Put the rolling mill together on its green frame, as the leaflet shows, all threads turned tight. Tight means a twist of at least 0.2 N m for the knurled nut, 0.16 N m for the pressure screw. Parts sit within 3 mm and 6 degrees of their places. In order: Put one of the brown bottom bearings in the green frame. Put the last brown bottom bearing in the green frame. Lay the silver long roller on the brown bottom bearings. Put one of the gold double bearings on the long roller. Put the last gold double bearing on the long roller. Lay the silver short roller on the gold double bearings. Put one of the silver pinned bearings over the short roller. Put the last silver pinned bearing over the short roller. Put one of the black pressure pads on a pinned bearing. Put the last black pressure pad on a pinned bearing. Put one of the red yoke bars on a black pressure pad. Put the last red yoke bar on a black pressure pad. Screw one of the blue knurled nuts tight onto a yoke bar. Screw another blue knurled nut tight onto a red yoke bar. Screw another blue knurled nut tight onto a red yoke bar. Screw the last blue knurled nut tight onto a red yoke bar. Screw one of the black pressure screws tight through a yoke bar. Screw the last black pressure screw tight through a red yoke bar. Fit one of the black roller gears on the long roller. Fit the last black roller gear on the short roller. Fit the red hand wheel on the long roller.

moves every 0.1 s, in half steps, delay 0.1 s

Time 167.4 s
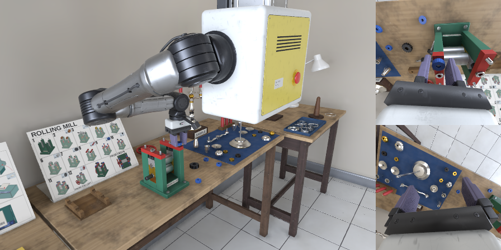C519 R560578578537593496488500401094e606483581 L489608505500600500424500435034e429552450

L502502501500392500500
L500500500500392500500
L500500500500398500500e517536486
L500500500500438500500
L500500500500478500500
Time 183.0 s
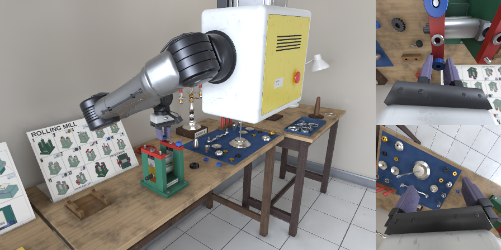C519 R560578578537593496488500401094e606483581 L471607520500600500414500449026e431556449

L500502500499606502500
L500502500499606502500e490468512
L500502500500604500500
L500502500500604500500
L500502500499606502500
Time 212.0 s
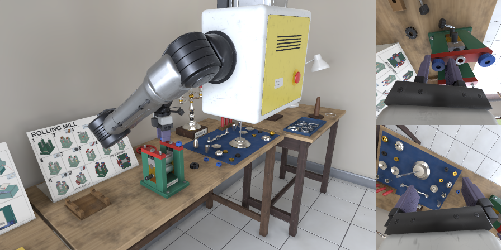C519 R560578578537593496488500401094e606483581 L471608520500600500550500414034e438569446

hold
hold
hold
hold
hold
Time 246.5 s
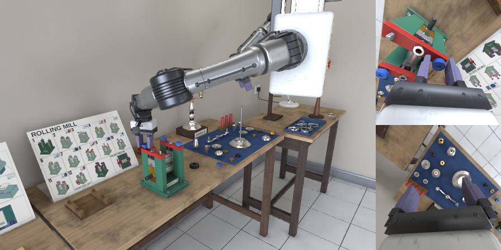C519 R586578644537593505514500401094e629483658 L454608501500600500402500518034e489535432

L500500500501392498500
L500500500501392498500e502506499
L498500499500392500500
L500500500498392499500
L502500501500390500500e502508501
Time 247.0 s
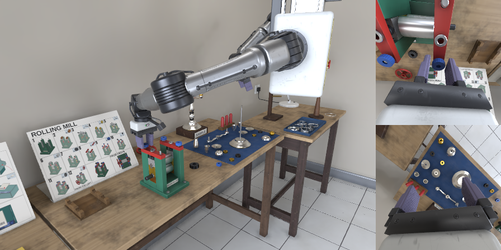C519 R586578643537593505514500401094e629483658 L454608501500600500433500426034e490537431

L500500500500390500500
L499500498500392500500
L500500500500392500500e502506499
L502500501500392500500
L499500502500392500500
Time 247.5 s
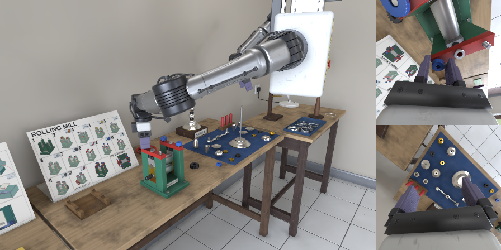C519 R586578643537593505514500401094e629482658 L454608501500600500530500405034e491540431

L500500500500392500500
L500500500500392500500e502506499
L500500500500392500500
L500500500500392500500
L500502500500416500500
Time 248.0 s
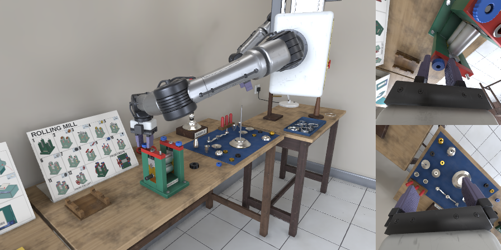C519 R586578644537593505514500401094e629482658 L454608501500600500597500476034e491542431

L500500500500460500500
hold
hold
L500500500500500500466
hold
hold
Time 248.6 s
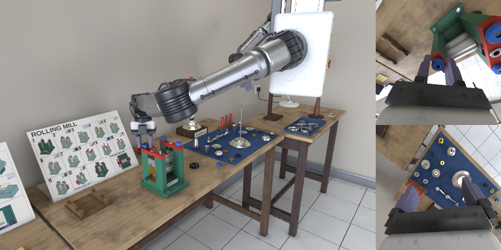C519 R586578644537593505514500401094e629482658 L454608501500600500600500504034e492544431

hold
hold
hold
L502500501500526500500e496490501
L502500501500568500500
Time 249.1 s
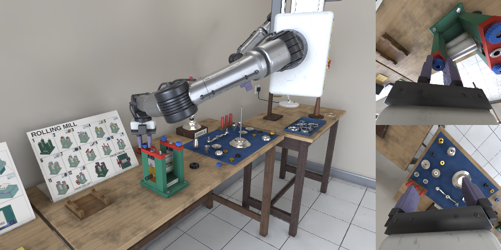C519 R586578644537593505514500401094e629482658 L454608501500600500600500502026e492544431

L502500501500598500500
L500500500500608500500
L500500500500608500500e496488501
L500500500500608500500
L500500500500608500500
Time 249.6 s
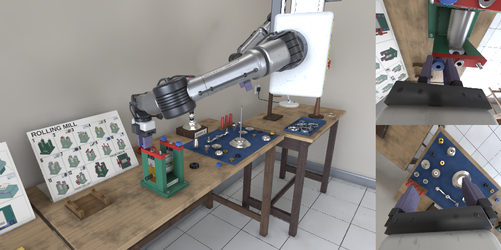C519 R586578643537593505514500401094e629483658 L454608501500600500561500421026e491541431

L500500500500608500500
L500500500500610500500e496486501
L500500500500610500500
L500500500500608500500
L500500500500608500500
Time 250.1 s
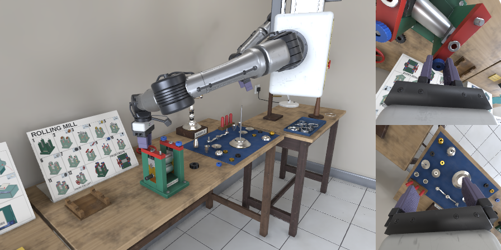C519 R586578643537593505514500401094e629483658 L454608501500600500464500407026e490538431

L502500501500608500500e498490501
L502500501500608500500
L501500502500610500500
L502500501500610500500
L502500501500608500500e495488503
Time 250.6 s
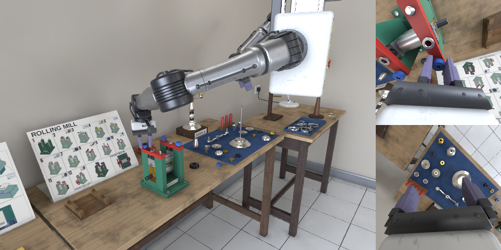C519 R586578643537593505514500401094e629482658 L454608501500600500404500473026e489537431

L502500501500608500500
L502500501500610500500
L502500501500610500500
L502500501500608500500e497490503
L502500501500608500500
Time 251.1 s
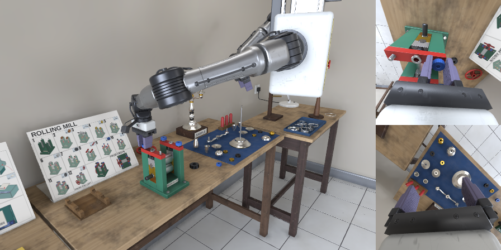C519 R586578644537593505514500401094e629483658 L454608501500600500427500568026e489535432

L502500501500608500500
L502500501500610500500
L502500501500610500500e498492501
L502500501500608500500
L502500501500608500500
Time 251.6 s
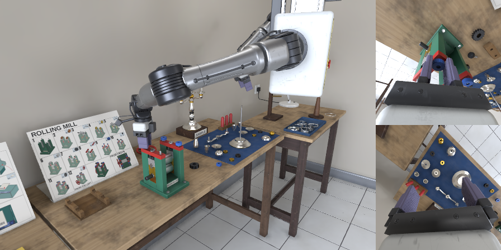C519 R586578644537593505514500401094e629482658 L454608501500600500531500595026e488533432

L502500501500608500500e497490503
L502500501500584500500
L502500501500540500500
hold
hold
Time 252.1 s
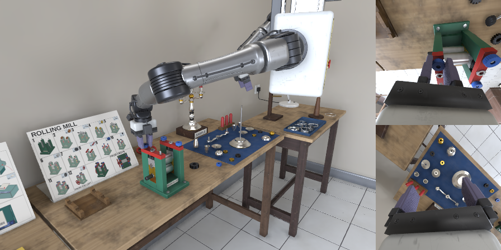C519 R586578644537593505514500401094e629482658 L454608501500600500585500553026e488531433

L502500501500500500510
L502500501500500500508
hold
hold
L498500499500490500500
L498500499500454500500
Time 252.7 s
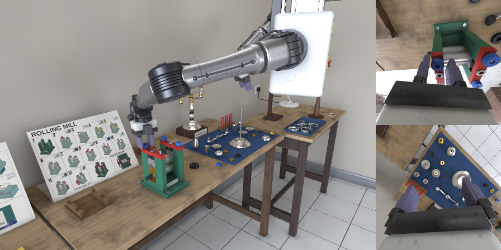C519 R586578644537593505514500401094e629482658 L454608501500600500584500554034e488531433

L500500500500414500500
L500500500500394500500
L500500500500392500500e500502500
L500500500500392500500
L500498500500392500500
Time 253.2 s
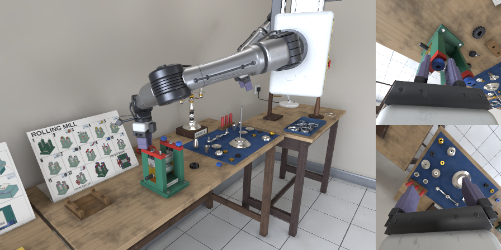C519 R586578644537593505514500401094e629482658 L454608501500600500516500599034e488533432

L500500500500392500500
L500500500500390500500e499502502
L500500500501390498500
L500500500500392500500
L501502498498392499500
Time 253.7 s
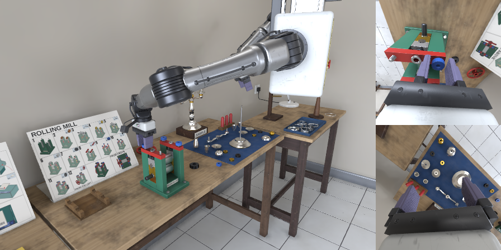C519 R586578644537593505514500401094e629482658 L454608501500600501423500564034e489534432

L500500500500392500500
L499500502500392500500e499502502
L500500500500392500500
L500500500500392500500
L501500498501390498500
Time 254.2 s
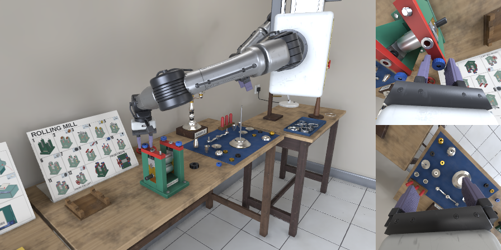C519 R586578644537593505514500401094e629483658 L454608501500600500405500468034e489536432

L500500500500392500500
L500500500500392500500e502506499
L499500502500392500500
L500500500500392500500
L500500500500392500500e502506499
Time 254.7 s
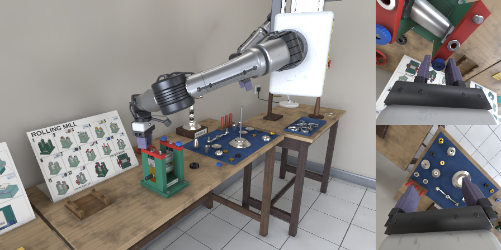C519 R586578644537593505514500401094e629482658 L454608501500600500479500402034e490539431

L500500500500392500500
L500500500500392500500
L500500500501392498500
L500500500501392498500e502506499
L500500500500392500500
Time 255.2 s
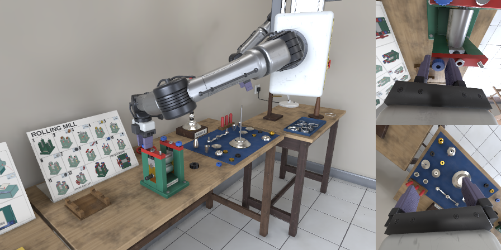C519 R586578644537593505514500401094e629482658 L454608501501600500573500431034e491542431

L500500500500392500500
L502500501500400500500
L500500500500438500500e500502500
L500500500498478499500
hold
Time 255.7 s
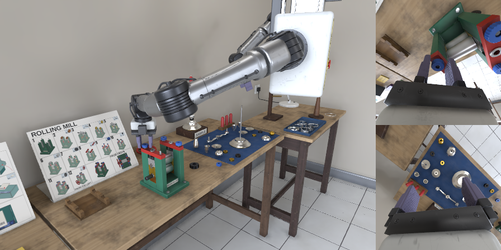C519 R586578644537593505514500401094e629483658 L454608501500600501600500504034e492543430

L500500500500500500466
hold
L500500500
hold
hold
hold
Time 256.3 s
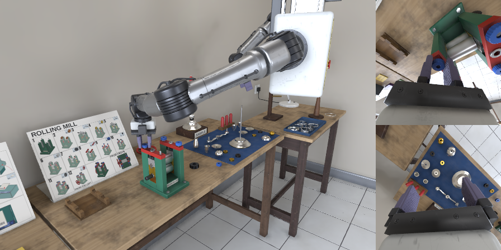C519 R586578644537593505514500401094e629483658 L454608501500600500600500504027e492543431

L502500501500508500500
L502500501500546500500
L502500501500586500500
L500500500500604500500
L500500500500608500500e496486501
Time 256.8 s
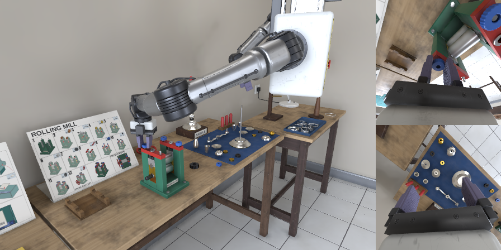C519 R586578643537593505514500401094e629483658 L454608501500600500598500480026e491543431

L500500500502610501500
L500500500502610501500
L500500500500608500500
L500500500500608500500e496486501
L500500500502608501500
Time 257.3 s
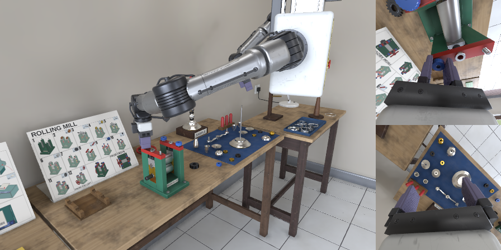C519 R586578644537593505514500401094e629482658 L454608501500600500524500403026e491540431

L500500500502608501500
L500500500500608500500
L500500500500608500500e495488503
L499500502500608500500
L502500501500610500500
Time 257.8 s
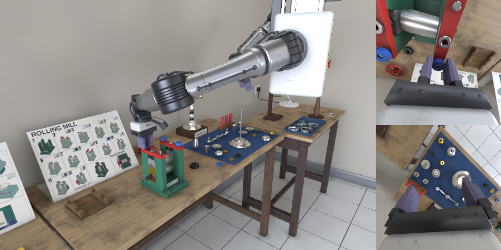C519 R586578644537593505514500401094e629483658 L454608501500600500430500429026e490537431

L502500501502610501500
L502500501500608500500e498490501
L502500501500608500500
L501500502500608500500
L502500501500608500500
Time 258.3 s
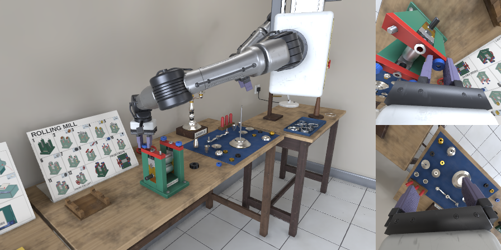C519 R586578643537593505514500401094e629482658 L454608501500600500401500513026e489535432

L502500501500608500500e494486505
L502500501500608500500
L502500501500610500500
L502500501500608500500
L502500501500608500500
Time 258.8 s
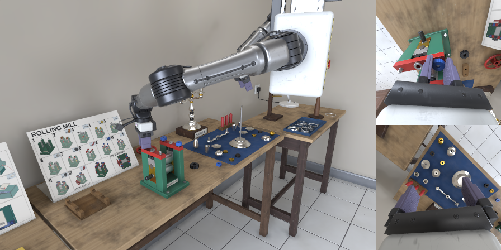C519 R586578644537593505514500401094e629483658 L454608501500600500470500595026e488533432

L502500501500610500500
L502500501500610500500e497490503
L499500502500608500500
L499500502500602500500
L499500502500566500500
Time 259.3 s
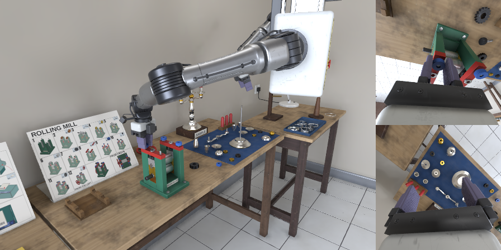C519 R586578643537593505514500401094e629482658 L454608501500600500565500576026e488532433

hold
hold
L502500501500502500500
hold
L502500501501500498510
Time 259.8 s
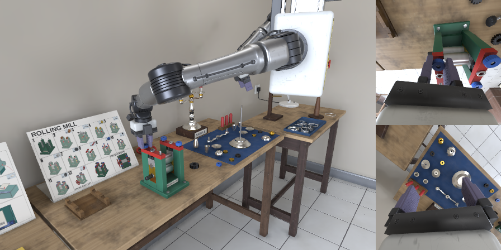C519 R586578643537593505514500401094e629482658 L454608501500600500584500554026e488532433

hold
L502500501500500500500
hold
hold
hold
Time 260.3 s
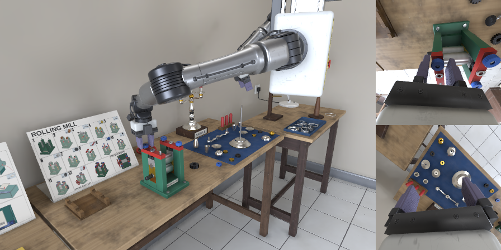C519 R586578644537593505514500401094e629482658 L454608501500600500584500554036e488532433

hold
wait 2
L500478500500496500500
L505456504500490500500
L521450513500480500500
L544460522500470500500e497478497
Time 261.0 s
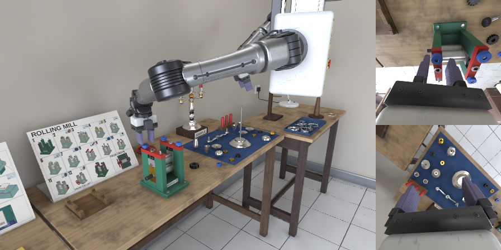C519 R586578643537593505514500401094e629482658 L455602502500600500581500559036e488530432

L560476531500464500500
L567494535500462500503
L568506537501462498500
L568512537501464498500
L567516535500464500500
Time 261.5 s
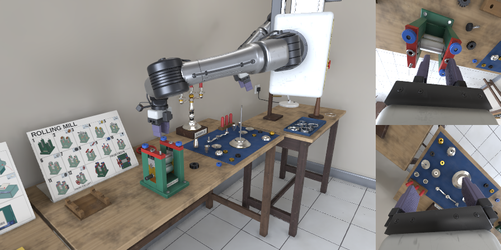C519 R586578644537593505514500401094e629483658 L472599510500600500557500582038e487528433

L567520535500462500500
L565522534500462500500
L565524534500464500500
L565526534500464500500
L565528534501462498503
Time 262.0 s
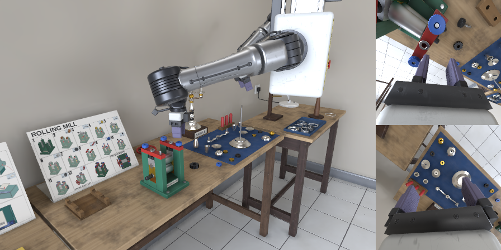C519 R586578644537593505514500401094e629483658 L490605520500600500525500597039e486535440

L561530533501462498500
L561532533500464500500
L561534533500464500500e505536545
L561536533500462500500
L560536531500462500500
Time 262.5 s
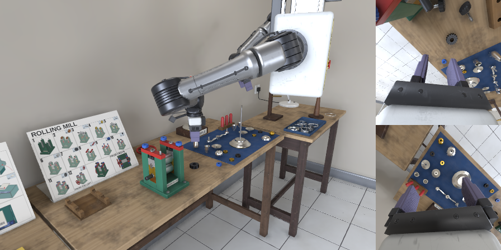C519 R586578644537593505514500401094e629483658 L507613529500600500490500599042e487545452

L560538531500464500500
L558542530500464500500
L558544530500462500500
L556546529500462500500
L553548526500464500500
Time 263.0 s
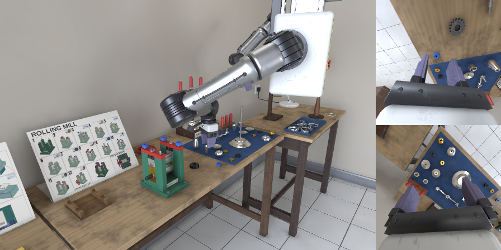C519 R586578644537593505514500401094e629483658 L523625538500600500455500590042e492559463

L547552525500464500500
L543558523500464500500
L534560519500466500500
L522558511502470501500
L509546505502482501500
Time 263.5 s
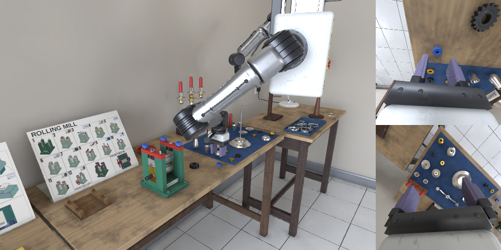C519 R586578644537593505514500401094e629483658 L535640544500600499428500570042e502573471

L502532501
L500518500
hold
hold
hold
hold
